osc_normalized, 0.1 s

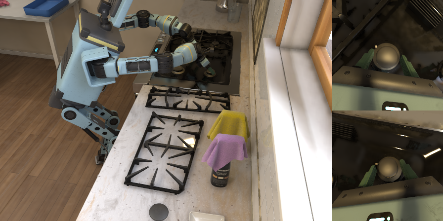R 756 -136 10, 60 3 -80, 5 -100 0, 66. L 748 105 12, 49 2 -87, 5 -100 0, 73. Base. Camera 53 -1681 997, 20 76 -62, 97 -25 1

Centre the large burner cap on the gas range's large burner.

[-0.030, -0.002, 0.036, 0.000, 0.000, 0.000, -0.20, -0.015, -0.002, 0.038, 0.000, 0.000, 0.000, -0.33, 0.000, 0.000, 0.000]
